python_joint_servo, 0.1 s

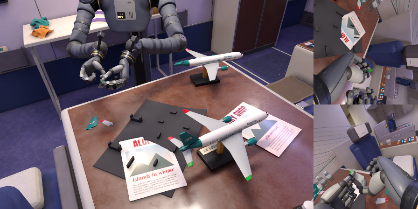R joints 52 11 -51 85 -15 -59 127, 738 2 943, 71 59 -37, 68 -72 16, 19, tips 17 23 107, 17 71 108, 6 43 74, -10 40 66, -21 39 59. L joints 57 19 -48 79 25 -48 149, 768 42 954, 63 -78 -4, -59 -51 63, 0, tips 16 -39 124, 24 -53 125, 6 -53 125, -10 -42 56, -22 -41 51. Torso joints 585. Base. Camera 1511 365 1444, -77 -12 -62, -11 99 -7
right.servo_j([0.901, 0.187, -0.898, 1.479, -0.263, -1.021, 2.211])
right.gripper.move(0.019)
right.move_thumb(0.017, 0.023, 0.107)
right.move_index(0.017, 0.071, 0.108)
right.move_middle(0.006, 0.043, 0.074)
right.move_ring(-0.010, 0.040, 0.066)
right.move_little(-0.021, 0.039, 0.059)
left.servo_j([1.001, 0.339, -0.841, 1.384, 0.442, -0.835, 2.607])
left.gripper.move(0.000)
left.move_thumb(0.016, -0.039, 0.124)
left.move_index(0.024, -0.053, 0.125)
left.move_middle(0.006, -0.053, 0.125)
left.move_ring(-0.010, -0.042, 0.056)
left.move_little(-0.022, -0.041, 0.051)
torso.move(0.585)
base.move(0.000, 0.000, 0.000)

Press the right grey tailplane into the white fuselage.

right.servo_j([0.897, 0.215, -0.905, 1.524, -0.250, -1.042, 2.212])
left.servo_j([0.999, 0.339, -0.841, 1.383, 0.440, -0.833, 2.608])
left.move_thumb(0.017, -0.057, 0.117)
left.move_index(0.022, -0.046, 0.122)
left.move_middle(0.005, -0.044, 0.120)
left.move_ring(-0.010, -0.041, 0.056)
left.move_little(-0.021, -0.041, 0.051)
torso.move(0.586)
